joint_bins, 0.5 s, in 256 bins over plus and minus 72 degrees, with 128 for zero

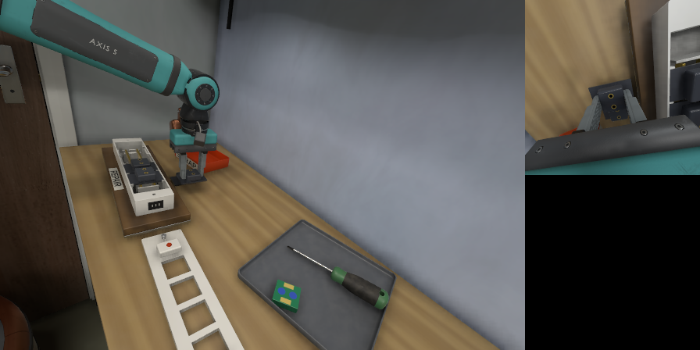R joints -14 7 103 0 70 -87, 692 160 58, 0 0 -100, -98 -20 0, 39. Camera 584 -435 389, 43 78 -45, 90 -39 19

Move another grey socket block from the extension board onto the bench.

128 129 131 128 124 128 77
